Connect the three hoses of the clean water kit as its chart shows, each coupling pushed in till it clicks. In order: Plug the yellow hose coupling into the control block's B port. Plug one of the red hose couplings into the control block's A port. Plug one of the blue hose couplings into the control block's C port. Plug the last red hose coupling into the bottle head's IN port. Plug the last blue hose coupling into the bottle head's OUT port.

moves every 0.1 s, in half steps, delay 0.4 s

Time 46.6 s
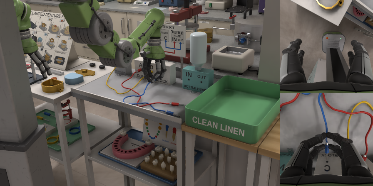C524 R506639592494599491417500556000t518495647i518507647m482512645r482490645e473589531 L380619573500600500597500478126t518574647i518426647m482426647r482574647e352584507

R505498511500498502500
R507498511
R509498509
R507498509
R508496511
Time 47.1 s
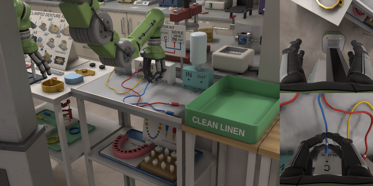C524 R506639593494599491417500556000t518495647i518507647m482512645r482490645e474588532 L380619573500600500597500478126t518574647i518426647m482426647r482574647e352584507

R510498514
R512496516
R514494516502500498500
R515492520
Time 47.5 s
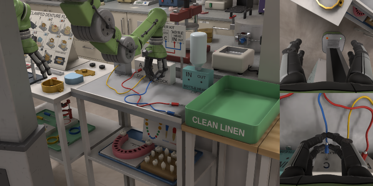C524 R508639596493599490417500556000t518495647i518507647m482512645r482490645e476586535 L380619573500600500597500478126t518574647i518426647m482426647r482574647e352584507

R515494520502500498500
R519490523505500497500
R523488525
R519492525
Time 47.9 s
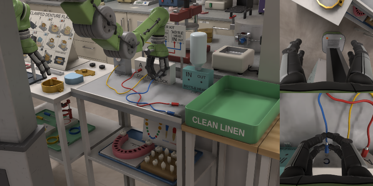C524 R510639599493599490417500556000t518495647i518507647m482512645r482490645e478583538 L380619573500600500597500478126t518574647i518426647m482426647r482574647e352584507

R512492516
R505492505
R500496500502500498500
R497498495500500500500
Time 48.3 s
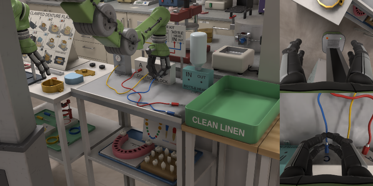C524 R512639601493599491417499556000t518495647i518507647m482512645r482490645e479580540 L380619573500600500597500478126t518574647i518426647m482426647r482574647e352584507

R497498495
hold
hold
hold
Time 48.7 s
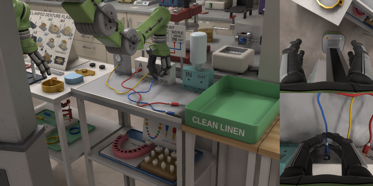C524 R512639601493599491417499556000t518495647i518507647m482512645r482490645e479581539 L380619574500600500598500478126t518574647i518426647m482426647r482574647e352584507

hold
Rt501542464i500447444m500449453r500550452
R498498498t501521484i500467475m500467479r500531479
R498496498t500492498i500503496m500500498r500498498
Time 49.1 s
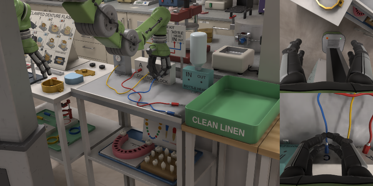C524 R512639601493599491417499556000t518495647i518507647m482512645r482490645e478582539 L381619574500600500598500478126t518574647i518426647m482426647r482574647e352584507

Rt500481500i500518499m500513501r500485501
R498494498t500479501i500522500m500515501r500483501
R499488494m500516502r500484502
R499472482t500495500i500508501m500506501r500493501
R499456465500504500500i500501500m500501500r500499500
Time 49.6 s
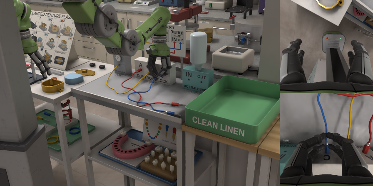C524 R512639601493599491417499556004t518488645i518509644m482514645r482487645e478582539 L380619573500600500598500478126t518574647i518426647m482426647r482574647e352584507

R502456446500520500500t500502500m500498500r500502500
R506464430500536498500m500498500
R508476426500546498500i500499500
R510486431500552498500
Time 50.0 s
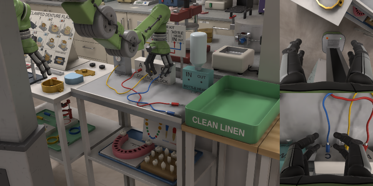C524 R512633597493599491418499557037t518474646i518527646m482527647r482473646e478583536 L380619573500600500597500478126t518574647i518426647m482426647r482574647e352584507

R511494435500554498500
R511498437500552498500
R511502439501552496500
R510506441501554496500
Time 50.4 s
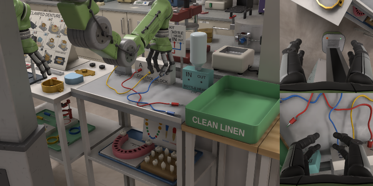C524 R514628583493600495440499580035t518475646i518526646m482525647r482475646e476588525 L380619573500600500598500478126t518574647i518426647m482426647r482574647e352584507

R510512441500552498500
R511516439500552498500
R511526437499550496500
R511536439499546496500
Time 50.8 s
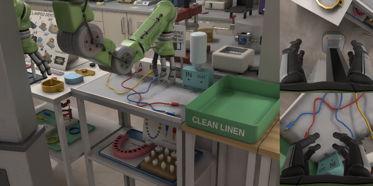C524 R516628569494600499477499597034t518475646i518525646m482525647r482475646e473591514 L380619573500600500598500478126t518574647i518426647m482426647r482574647e352584507

R508542455498532498500
R506540475498516500500
R501524490
R499508496
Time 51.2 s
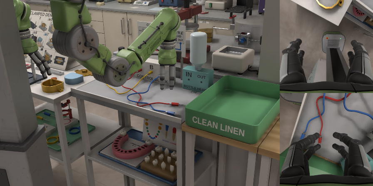C524 R519634556496600501515499599034t518475646i518525646m482525647r482475646e469598505 L380619573500600500597500478126t518574647i518426647m482426647r482574647e352584507

hold
hold
hold
hold
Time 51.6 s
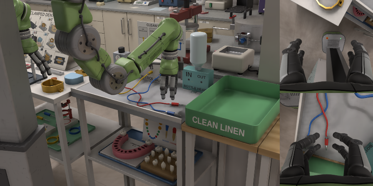C524 R520640553496600501522500598034t518475646i518525646m482525647r482475646e468600503 L381619574500600500598500478126t518574647i518426647m482426647r482574647e352584507

R498516502500504500500t500504500i500496500m500495500r500504500
R496534501500506500500
R496538501502506500500t500504500m500495500r500504500
R496534499t500504500i500496500m500495500r500504500
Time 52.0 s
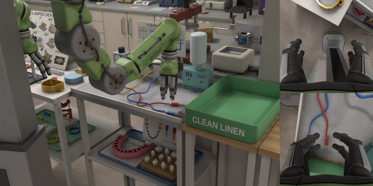C524 R520640553497600501522500598034t518475646i518525646m482525647r482475646e467600503 L380619573500600500597500478126t518574647i518426647m482426647r482574647e352584507

R498522500500502498500t500504500i500496500m500495500r500504500
R498510500t500504500m500495500r500504500
R498504498t500504500i500496500m500495500r500504500
R498500498t500504500i500496500m500495500r500504500
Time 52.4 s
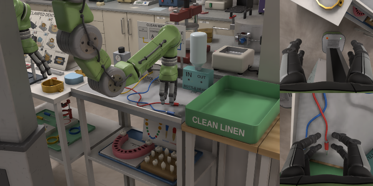C524 R519648553496600501525500597026t518480646i518521646m482520647r482479646e466602502 L381619573500600500597500478126t518574647i518426647m482426647r482574647e352584507

Rt500504500m500495500r500504500
Rt500504500i500496500m500495500r500504500
Rt500504500i500496500m500495500r500505500
Rt500504500m500499500r500499500
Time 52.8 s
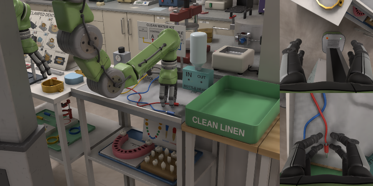C524 R519650553497600501526500597016t518485646i518517646m482514647r482484646e466603502 L380619573500600500597500478126t518574647i518426647m482426647r482574647e352584507

Rt500504501i500496501r500499500
Rt500504500i500496500m500500499
Rt500505500i500496500
Rt500506500i500494500
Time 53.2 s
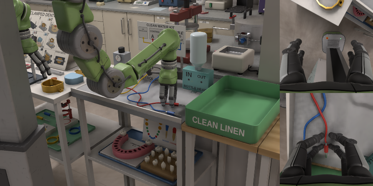C524 R519649554497600501526500597007t518489646i518513646m482512647r482486647e466603502 L380619573500600500598500478126t518574647i518426647m482426647r482574647e352584507

hold
Rt500507499i500493499
Rt501513493i500483492m500486494r500515494
Rt501531480i500459471m500461476r500540476
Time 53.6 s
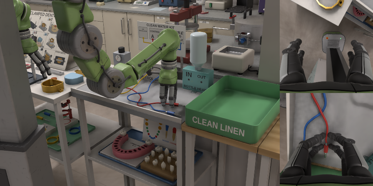C524 R519649553497600501526500597003t518493648i518511647m482513647r482485647e466603502 L380619573500600500597500478126t518574647i518426647m482426647r482574647e352584507

Rt501544462i500444444m500447451r500554452
Rt501546457i500443436m500445443r500554445
Rt501545458
Rt500543460i500445439r500552447
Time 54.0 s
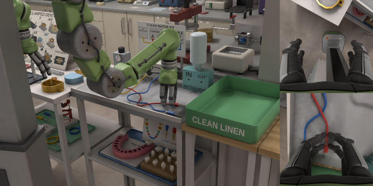C524 R519649553497600501526500597000t518494648i518510648m482511646r482488646e466603502 L380619573500600500597500478126t518574647i518426647m482426647r482574647e352584507

Ri500446441m500445444
R498494500t500542462
R500478502498492502500
R501462504496482501500
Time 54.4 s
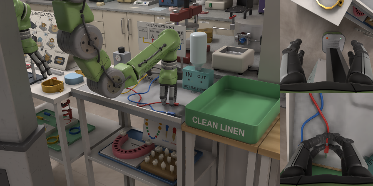C524 R519650553497600501526500597000t518497645i518507646m482512646r482490644e466603502 L380619573500600500597500478126t518574647i518426647m482426647r482574647e352584507

R505458509494468501500
R507462511490456503500
R510468516488450502500
R511474520488448500500
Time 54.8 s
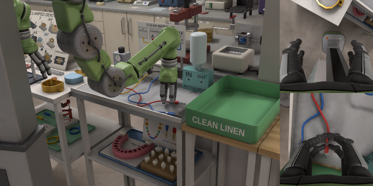C524 R520645554496600499519501598000t518497645i518507646m482512646r482490644e467602503 L380619573500600500597500478126t518574647i518426647m482426647r482574647e352584507

R511478522488448498500
R511484522488448498500
R511488522488448496500
R513490524489448494500
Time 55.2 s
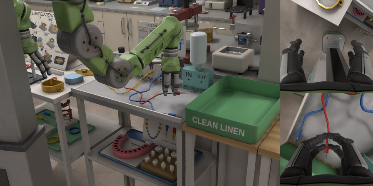C524 R522639557497599489484510598000t518497645i518507646m482512646r482490644e472596510 L380619573500600500597500478126t518574647i518426647m482426647r482574647e352584507

R514494526489448494500
R514498526489448492500
R516504529491448493500
R518508531493452493500
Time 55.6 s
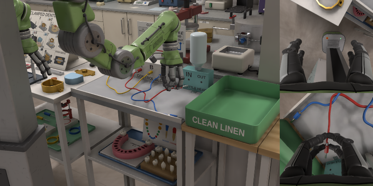C524 R526636563507598480443521580000t518497645i518507646m482512646r482490644e474592516 L380619573500600500597500478126t518574647i518426647m482426647r482574647e352584507

R516510529495464493500
R515512524499478496500
R510508514
R504500503500498498500
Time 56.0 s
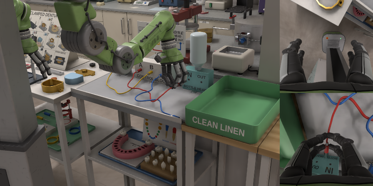C524 R530637569518596478421528555000t518497645i518507646m482512646r482490644e474590521 L380619573500600500597500478126t518574647i518426647m482426647r482574647e352584507

R498498498
hold
Re497478495
Re497476495
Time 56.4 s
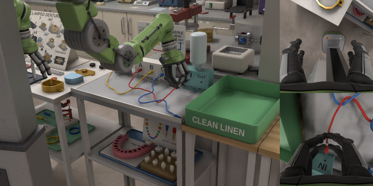C524 R532639573523595478417530546000t518497645i518507646m482512646r482490644e475590523 L381619573500600500597500478126t518574647i518426647m482426647r482574647e352584507

hold
hold
R502498502
R507496507
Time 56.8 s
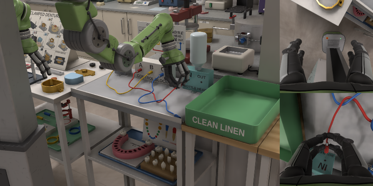C524 R532639573523595478417531546000t518497645i518507646m482512646r482490644e474589523 L380619573500600500597500478126t518574647i518426647m482426647r482574647e352584507

R508496511
R507498511
R507498511
R508498511500502500500
R510496516502506498500
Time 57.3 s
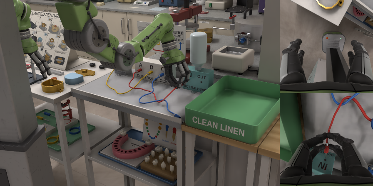C524 R534639574523595478417531547000t518497645i518507646m482512646r482490644e476588525 L380619573500600500597500478126t518574647i518426647m482426647r482574647e352584507

R510498516502508498500
R510496518505510497500
R513492522505510495500
R515494520505508497500
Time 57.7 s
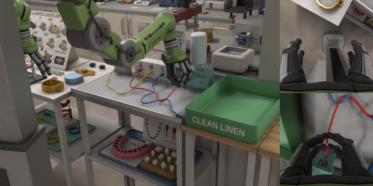C524 R535639577522595478418531548000t518497645i518507646m482512645r482490644e478586528 L380619573500600500597500478126t518574647i518426647m482426647r482574647e352584507

R517490523
R519490525
R515490522
R508490511
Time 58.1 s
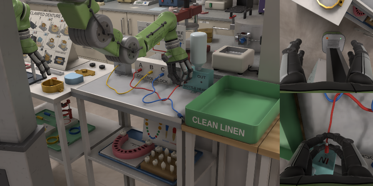C524 R536639579522595478422531554000t518497645i518507646m482512646r482490644e479585530 L380619573500600500597500478126t518574647i518426647m482426647r482574647e352584507

R503492505
R500496498
R497496493500500498500
R497496493
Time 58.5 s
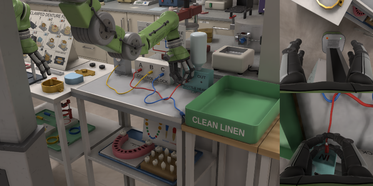C524 R538639582522595478422530555000t518497645i518507646m482512646r482491644e481583532 L380619573500600500597500478126t518574647i518426647m482426647r482574647e352584507

R497498495500500500500
hold
hold
Rt500541462i500446442m500445445r500551449
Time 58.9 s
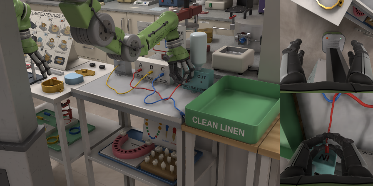C524 R538639581523595478422531555000t518497645i518507646m482512646r482491644e480584531 L381619574500600500598500478126t518574647i518426647m482426647r482574647e352584507

R498498498t500530476i500456462m500454463r500542467
R498496498t500503495i500486491m500483491r500513493
Rt500480501i500514500m500510500r500488502
R499494496t500477501i500520501m500514500r500483502
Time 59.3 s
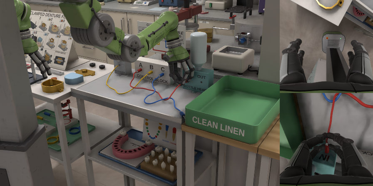C524 R538639581523595479422531555000t518497645i518507646m482512646r482491644e480584531 L381619574500600500598500478126t518574647i518426647m482426647r482574647e352584507

R497488493t500477502i500524502m500515501r500482502
R492472485t500491501i500514502m500510502r500489502
R488458470500504500500t500499501i500504501m500503501r500497501
R486458460502524502500t500503500i500498500m500499500r500501500
R486468454503544505500
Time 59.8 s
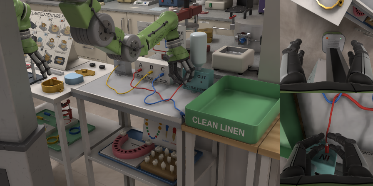C524 R538638581523595478422531555024t518479646i518518646m482521646r482480646e480584531 L380619573500600500597500478126t518574647i518426647m482426647r482574647e352584507

R490478454505552507500
R492486456505554507500r500501500
R493492461505556505500
R493494463508556503500
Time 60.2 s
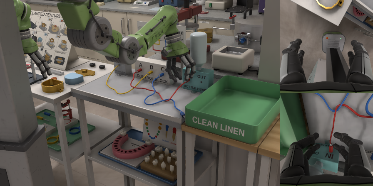C524 R535630573518596477432529568035t518474647i518526647m482526647r482474647e479585526 L380619573500600500597500478126t518574647i518426647m482426647r482574647e352584507

R491494462508556503500
R491496462508556503500
R493498465508554501500
R493500465508554501500
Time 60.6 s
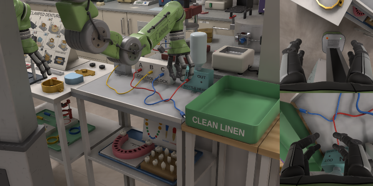C524 R534628565506597477460523589034t518475647i518525646m482526647r482475647e481584522 L381619573500600500598500478126t518574647i518426647m482426647r482574647e352584507

R493500467506554501500
R493500467506554499500
R493502465508556497500
R491504464508556497500
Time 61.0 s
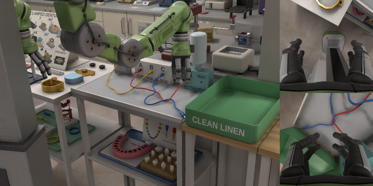C524 R532628558496599483500517599034t518475647i518525646m482526647r482475647e480584515 L380619573500600500598500478126t518574647i518426647m482426647r482574647e352584507

R491506464507554497500
R491508464505554495500
R491512462505554495500
R491516462505554495500
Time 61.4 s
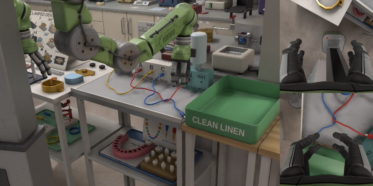C524 R531629551492599492541511590034t518475647i518525646m482526647r482475647e477587508 L381619573500600500597500478126t518574647i518426647m482426647r482574647e352584507

R489522462505554495500
R491530462503550494500
R494534471503536494500
R495534481501520496500
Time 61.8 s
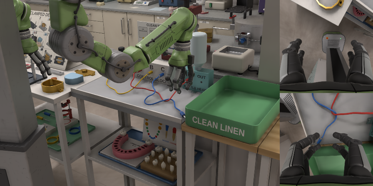C524 R529631543494600500575505566034t518475647i518525646m482526647r482475647e472594501 L380619573500600500597500478126t518574647i518426647m482426647r482574647e352584507

R495522489
R498506498500502500500
hold
hold
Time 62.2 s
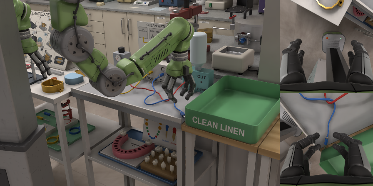C524 R528638537499600503592500539034t518475647i518525646m482526647r482475647e466601496 L380619573500600500597500478126t518574647i518426647m482426647r482574647e352584507

R500516498500498500500t500503500i500498500m500497500r500503500
R502534500500496500500t500505500i500496500m500495500r500505500
R502540500i500496500r500505500
R502536500502498500500t500505500i500496500m500495500r500505500
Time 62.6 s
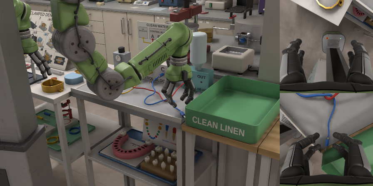C524 R528640536499600503593500537034t518475647i518525646m482526647r482475647e466602496 L381619573500600500597500478126t518574647i518426647m482426647r482574647e352584507

R500524498t500505500i500496500m500495500r500505500
R498510498t500505500i500496500m500495500r500505500
R496502497500500498500t500505500i500496500m500495500r500505500
Rt500505500i500496500m500495500r500505500
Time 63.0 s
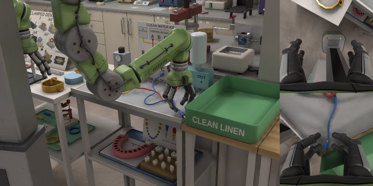C524 R528647536498600503592500539026t518479647i518522646m482521647r482479647e465603496 L381619573500600500597500478126t518574647i518426647m482426647r482574647e352584507

Rt500505500i500496500m500495500r500505500
Rt500505500i500496500m500495500r500505500
Rt500505500i500496500m500498500r500505500
Rt500505500i500496500m500500499r500501500
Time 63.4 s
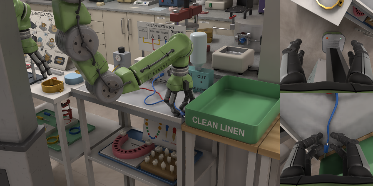C524 R528649536499600503592500539015t518486647i518517646m482515647r482485647e465604495 L380619573500600500597500478126t518574647i518426647m482426647r482574647e352584507

Rt500505500i500495500m500500499r500500499
Rt500505500i500495500
Rt500505500i500494500
Rt500505500i500494499
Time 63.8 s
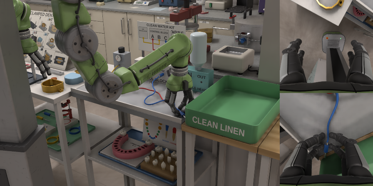C524 R528649536499600503592500539006t518492647i518514647m482513647r482486647e465604495 L380619573500600500597500478126t518574647i518426647m482426647r482574647e352584507

Ri500493499m500501500
Rt500510495i500485494m500489496r500512496
Rt500528481i500460473m500463478r500537478
Rt500541464i500445446m500448454r500552454
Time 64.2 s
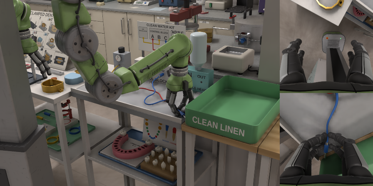C524 R528650536499600503592500539000t518496647i518511648m482514646r482486646e465604495 L380619573500600500597500478126t518574647i518426647m482426647r482574647e352584507

Rt500544457i500443436m500446445r500554444
Rt500540461i500445438r500554445
Rm500448447
Rt500538464i500444439r500554447
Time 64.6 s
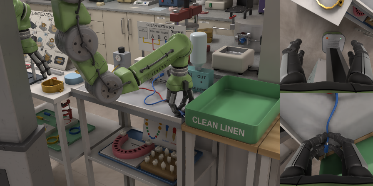C524 R528650536499600504592500539000t518500645i518509647m482510645r482488646e464604495 L380619573500600500598500478126t518574647i518426647m482426647r482574647e352584507

R498496500
R491478509500496500500i500443438
R485462518500490498500
R487460522503472496500
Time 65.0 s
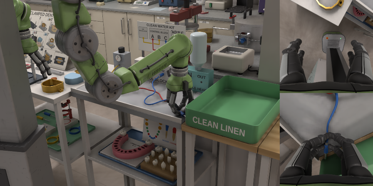C524 R528650536499600504592500539000t518503643i518510647m482510645r482489645e464604495 L380619573500600500597500478126t518574647i518426647m482426647r482574647e352584507

R493466523505454497500
R499472520505446495500
R503478519507444495500
R508484517507444495500
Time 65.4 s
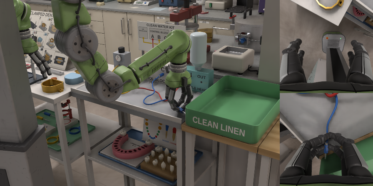C524 R527644539500600504589499545000t518503643i518511647m482510645r482489645e465603496 L381619573500600500597500478126t518574647i518426647m482426647r482574647e352584507

R512486518507446497500
R512488516508446497500
R512488516508446497500
R512492516508444499500
